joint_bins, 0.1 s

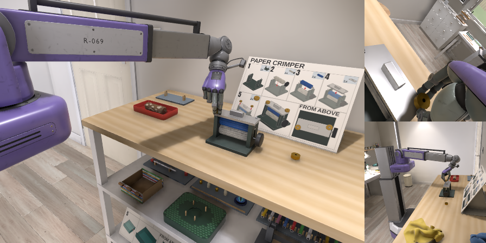R joints 20 84 209 -23 -114 141, 592 -279 121, 0 -1 -100, -96 -26 0, 19, tips 9 31 121, 25 64 123, 6 65 122, -8 28 65, -17 31 57. Torso joints 713. Base. Camera -155 -558 421, 79 45 -41, 50 -87 1

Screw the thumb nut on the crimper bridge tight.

128 128 128 128 128 128 11 128 128 128 128 128 128 128 128 128 128 128 128 128 128 128 128 128 128 128
